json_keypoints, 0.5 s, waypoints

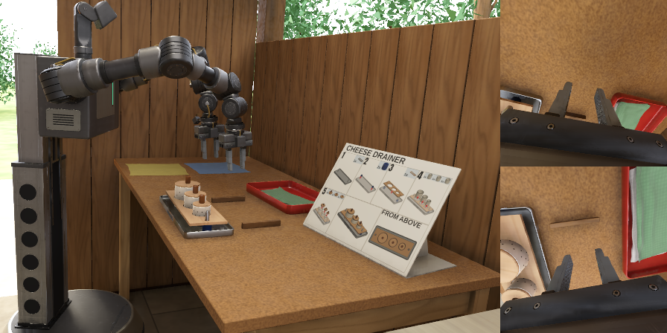R 635 -128 143, 8 5 -100, 87 49 9, 39. L 527 62 143, 8 4 -100, 87 49 9, 39. Base. Camera 666 -1716 458, 1 98 -19, 100 0 6
{"right": {"points": [625.7, -133.5, 262.2, 609.3, -142.5, 140.0, 660.3, -113.5, 145.3]}, "left": {"points": [518.0, 56.4, 262.8, 552.7, 76.2, 145.9, 501.7, 47.2, 140.7]}, "base": [0.0, 0.0, 0.000]}

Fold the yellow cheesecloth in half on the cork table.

{"right": {"points": [624.0, -130.3, 263.0, 608.7, -139.1, 140.7, 659.6, -110.1, 146.4]}, "left": {"points": [515.1, 57.8, 263.2, 551.1, 78.0, 146.8, 500.1, 49.1, 140.9]}, "base": [-5.4, -0.5, 0.166]}
